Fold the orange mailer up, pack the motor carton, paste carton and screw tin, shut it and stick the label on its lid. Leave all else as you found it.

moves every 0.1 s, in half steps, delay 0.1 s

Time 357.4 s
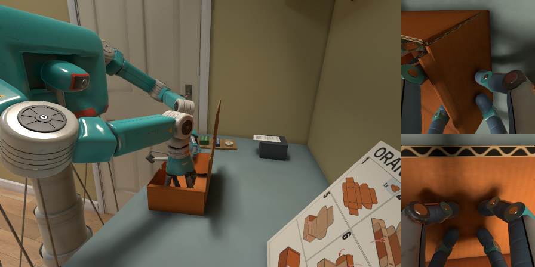C518 R487588382506599510580489560032t500478622i523500623m500523623r476500623e436527323 L491579420517579441453559566034t500519623i534500623m500472623r479500623e446528514

L498506499528488477500i466500483m500530483r529500481
L498506499528486477500t500485491i470500485r525500484
L497506497527486478500t500489494r521500487
L498506496527486478500t500491495i476500488
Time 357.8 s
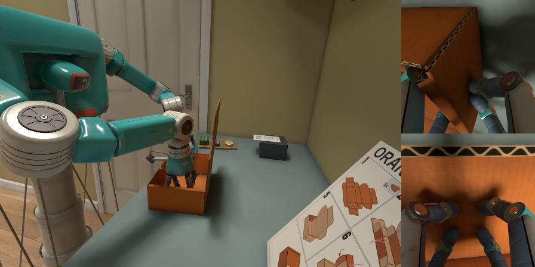C518 R487588382506599510580489560033t500478622i523500623m500523623r476500623e436527323 L491579420536585461456552573016t500510617i523500620m500480621r488500618e448531509

L498508496525484477500
Rt500486505 L500508497525484477500i480500490
L498510496524482478500
L500508497516488485500t500492496i483500492m499523485
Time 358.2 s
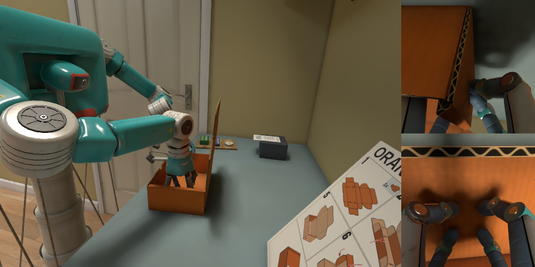C518 R487588382506599510580489560032t500478622i523500623m500523623r476500623e436527323 L491580420553583482456545578012t500509617i519500618m500483620r489500618e449535500

hold
hold
R495482496510500498500t500493504i498500500m500498500r502500500 Li485500493m499522485
R495446496518498494500t500502502i496500500m500496500r505500500 Lm498522485
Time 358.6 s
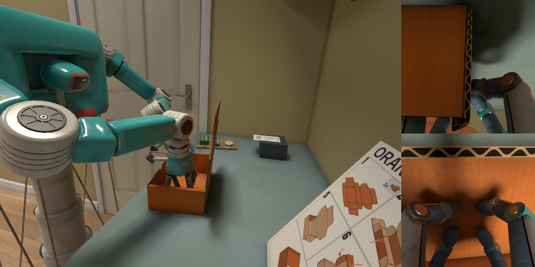C518 R487588382506599509580489560032t500478622i523500623m500523623r476500623e436527323 L491580420560580491455543578012t500509617i518500618m500483619r490500618e449537496

R500420503523498491500t500511498 Lm498522485
R504414511523498491500t500513497i496500500m500495500r505500500 Lm498522485
R514428533523498491500t500510498i496500500m500495500r505500500 Lm498523484
R525446554523498491500t500507499i496500500m500495500r505500500 Lm498523484
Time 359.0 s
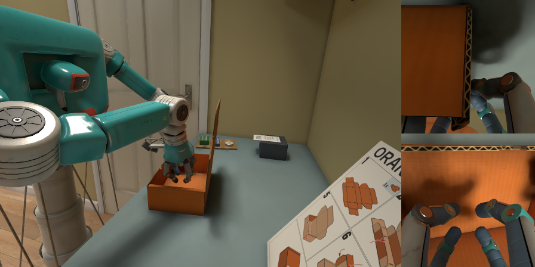C518 R486573383511596524578477558025t500481624i520500623m500520623r480500623e435525314 L491580420559580490455543578012t500508617i518500618m500483619r490500618e449537496

R530460566522498493500t500505500i496500500m500495500r505500500 Lm497523484
R533466571522498493500t500505500i496500500m500495500r505500500 Lt499493496m497523484
R533474569522496493500t500505500i496500500m500495500r505500500 Lt499493496m497523484
R532482564521498494500t500505500i495500500m500495500r505500500 Lt499493497i486500494m497523484
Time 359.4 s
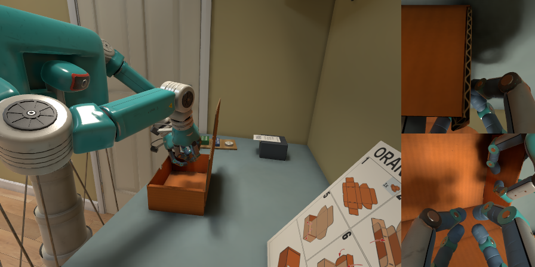C518 R493564397516590540575462554013t500489623i516500623m500514623r485500623e437524321 L491580420559580490455543578012t500509617i518500618m500483619r490500618e449537496

R528496559515498495500t500505500i495500500m500495500r506500500 Lt499493497m497523484
R525508554511498496500t500505500i495500500m500495500r506500500 Lt499493497m497523484r518500487
R523516549508500499500t500504500i495500500m500494500r506500500 Lm496523484
R523520544507500498500i495500500m500494500r507500499 Lt499493496m496523483
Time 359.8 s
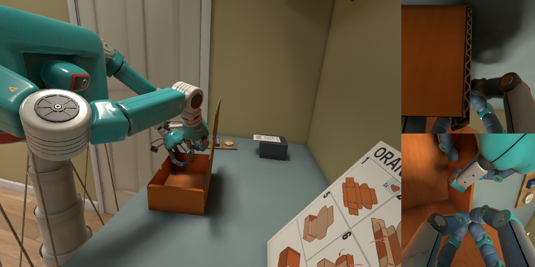C518 R500563410518584551573453551002t500494624i511500623m500509623r490500624e439523332 L491580420559580490455543578012t500508617i517500618m500484619r490500618e449537496

R513512527i494500499 Lt499493496m496523483
R503504508i493500499m500495499 Lt499493497m496524483
Rt500506497i492500496m500492496r510500495 Lt499493497i487500494m496524483
Ri493500496 Lt499493497m496524483
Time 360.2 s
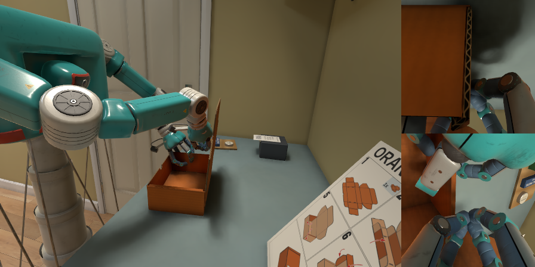C518 R503566417519582554572451549000t500494625i509500625m500507625r492500626e439522339 L491580420559580491455543578011t500508617i517500618m500484619r490500618e449537496

Ri494500496m500493496r509500496 Lt499493496m496524482r519500486
Ri494500496m500493496r509500495 Lt499493496m495524482
Ri493500496 Lt499493496m495524482
Rt500506497m500492496r510500495 Lt499493497m495524482
Lt499493497m495524482
Lt499491495i484500492m495527478r522500482
Rr509500495 L500504500t499490494i483500491m495528477r523500481
L500502500t499490494m495528477r524500481
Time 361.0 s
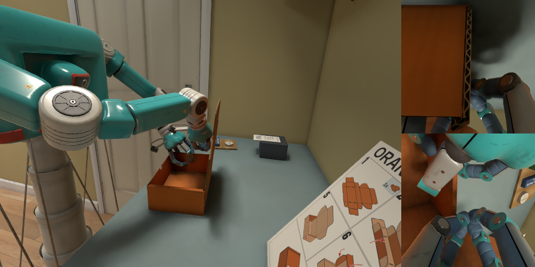C518 R503566416519582554572451549000t500495624i509500624m500506624r492500625e439522339 L491580420559580491455543578011t500508617i517500618m500484619r490500618e449537496

Rt500505497 Lt499490494m495528477
Lt499490494m495528476
Lt499490494m495528476r524500480
Rt500505497 Lt499490494m495528476
L500502500500498500500t498491494m495528476
Rr508500496 Lt498491495m495529476
R498500499t500505497 Lt498491495i484501492m495529476
R500506494 L500504500t498491495m494529476
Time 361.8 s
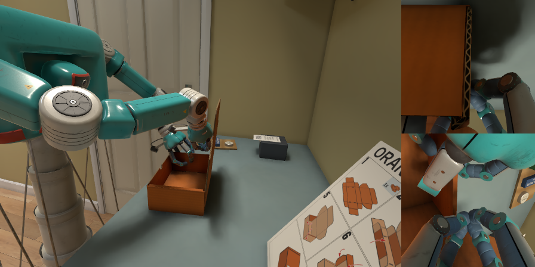C518 R503566416519582554572451549000t500495624i509500624m500506624r492500625e439522339 L491580420559580491455542578011t500508617i517500618m500484619r490500618e449537496

R501512490m500493496 L500506500t498491495m494529476
R501514490 Lt498491495i485501492m494529475
R500514494 Lt498491495i485501492m494529475
R498514499m500493496 Lt498491495i485501492m494529475r525501479
